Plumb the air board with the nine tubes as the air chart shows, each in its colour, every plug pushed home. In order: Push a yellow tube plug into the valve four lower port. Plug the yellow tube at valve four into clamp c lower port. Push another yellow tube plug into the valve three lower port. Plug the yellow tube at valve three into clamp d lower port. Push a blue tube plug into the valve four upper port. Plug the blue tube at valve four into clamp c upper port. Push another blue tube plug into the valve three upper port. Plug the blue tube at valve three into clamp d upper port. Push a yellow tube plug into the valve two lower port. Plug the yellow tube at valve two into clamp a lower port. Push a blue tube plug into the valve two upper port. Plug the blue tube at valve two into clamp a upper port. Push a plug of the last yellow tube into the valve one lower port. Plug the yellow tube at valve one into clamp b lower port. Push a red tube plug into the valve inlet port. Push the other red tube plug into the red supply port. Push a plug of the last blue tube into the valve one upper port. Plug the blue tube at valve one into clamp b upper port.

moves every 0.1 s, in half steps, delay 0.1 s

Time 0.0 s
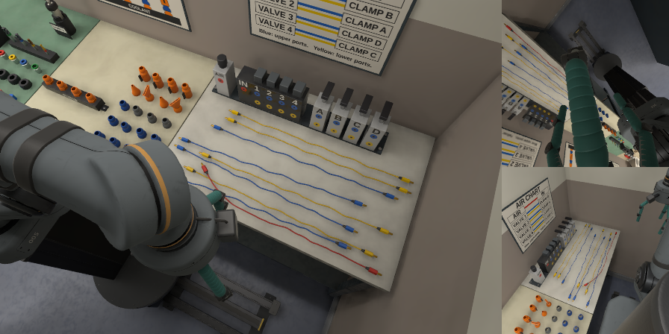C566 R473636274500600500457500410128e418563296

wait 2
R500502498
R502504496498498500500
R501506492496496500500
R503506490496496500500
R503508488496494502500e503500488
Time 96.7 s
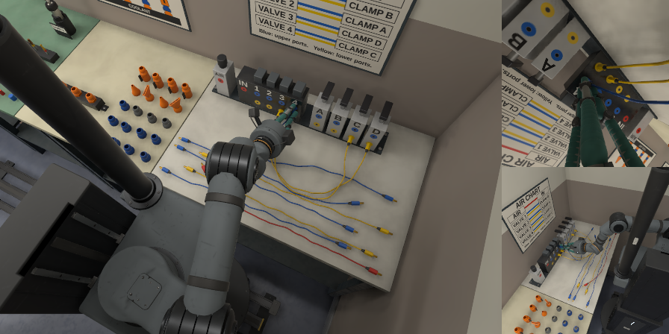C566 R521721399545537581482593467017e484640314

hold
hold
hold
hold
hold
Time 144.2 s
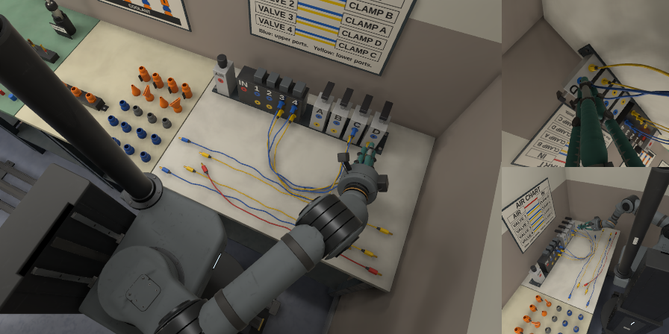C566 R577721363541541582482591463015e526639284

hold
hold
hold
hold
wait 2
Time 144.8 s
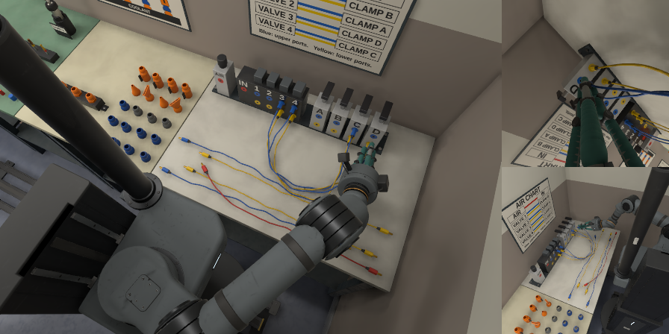C566 R578721363540541582482591463015e526639284

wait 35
R502500504500498498500
R503498508
R505498512500498500500
R505498512
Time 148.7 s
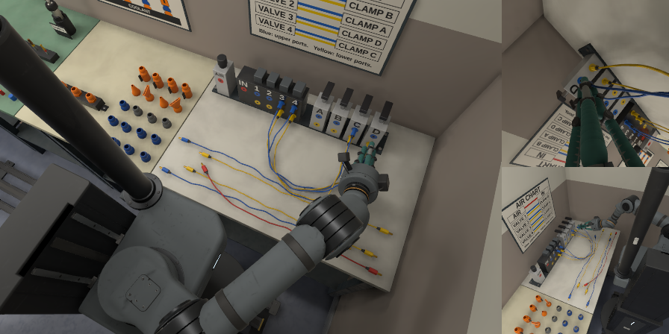C566 R578721364540541582483591463015e526639285

R505500512500498500500
R505500510
R505500510
R505500512
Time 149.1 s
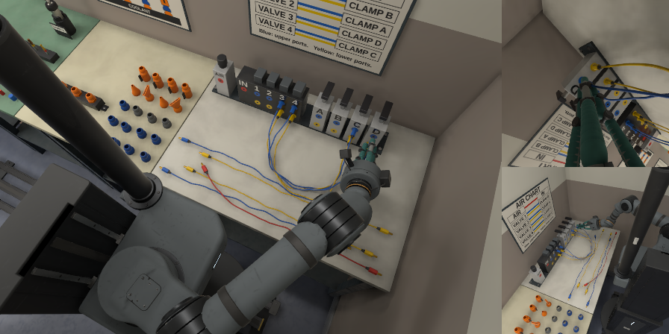C566 R579721366539541583483591463015e527640286

R505500514
R507500513
R507498515
R510498517
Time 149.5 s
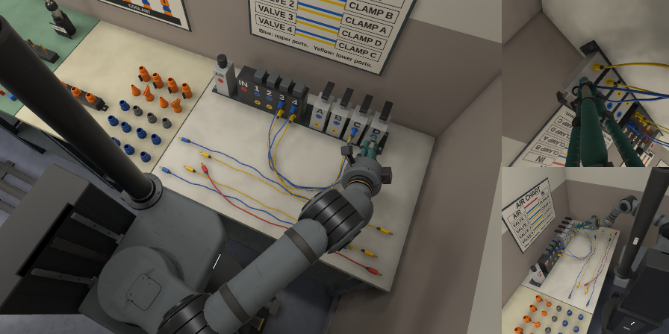C566 R580720368539541583483591463015e527640287

R510498517
R510498519
R512498521
R510498517
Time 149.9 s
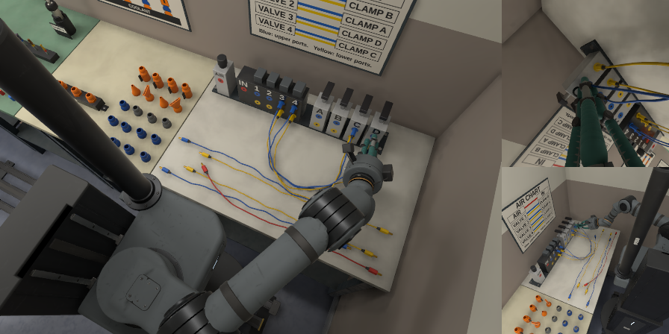C566 R581720370538542582483591462015e528640289

R505498510
R502498504
R500500498
R498500496
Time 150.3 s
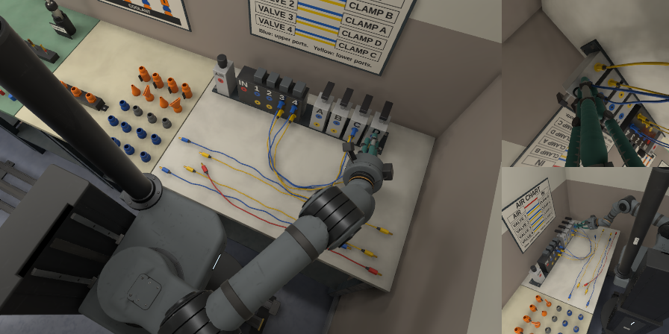C566 R581720370539542582483591462015e528640289

R497500494
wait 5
R497500494
hold
hold
hold
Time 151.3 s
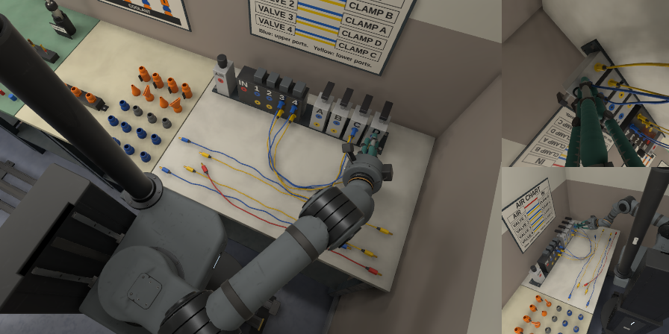C566 R581721370539540583483591463015e527641288

R498500496500500500515
R500500498500500500512
hold
hold
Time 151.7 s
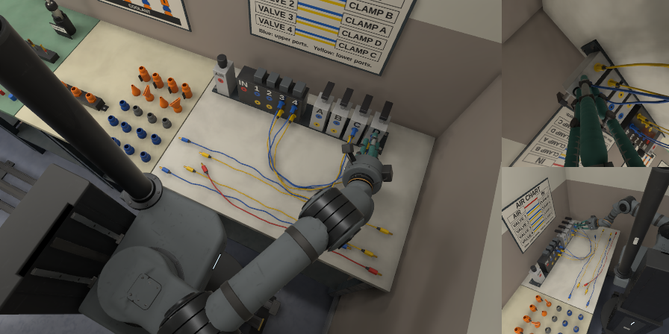C566 R581721370539540583483592463026e527641288

hold
hold
hold
hold
R495484490500498500500
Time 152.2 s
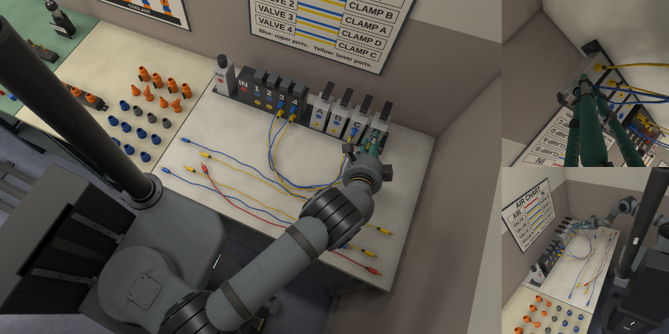C566 R581721370539540583483591463027e528641288

R486468481500494500500
R464456473500488500500
R440454477500480500500
R417472497500470502500
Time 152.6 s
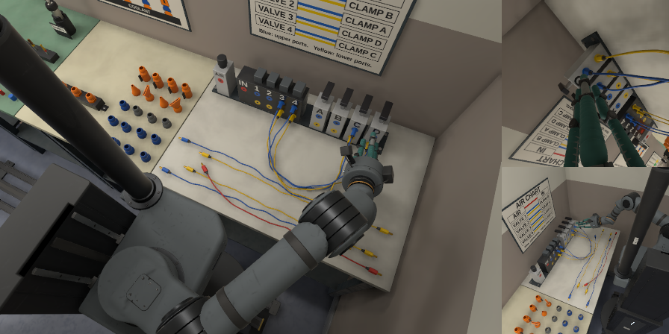C566 R575713366534540585486591462027e527635285

R401494517500464502500
R394506527502462502500
R392508527502462500500
R391510521500464500500
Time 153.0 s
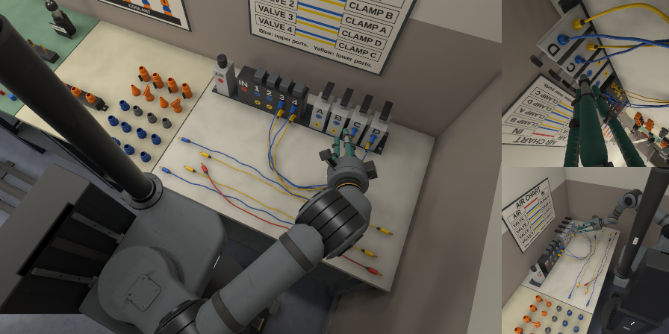C566 R555712368512540591495592460027e525629283

R389510518500464502500
R389510516500464502500
R393512511500466500500
R392514505502466500500
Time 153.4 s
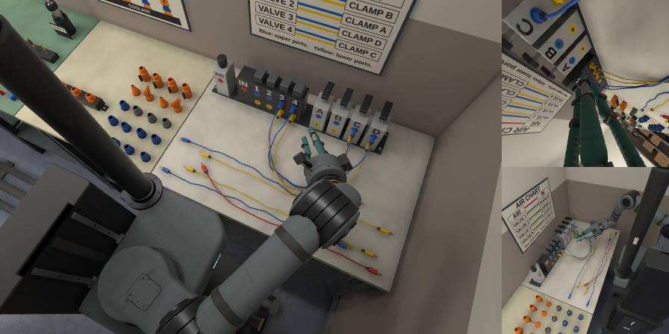C566 R531714371488540591505591460027e523630287

R390514504502466502500
R392516501500468502500e482510522
R394518499500470502500
R395518495500470500500
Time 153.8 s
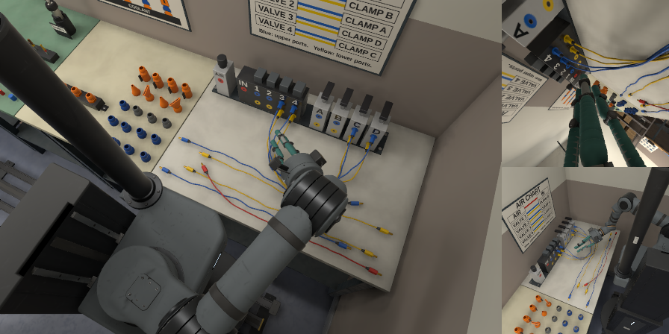C566 R507717372467540586514592463027e519632293

R393520493500470500500
R395520489500472500500
R396520481500474502500
R402522476500476502500
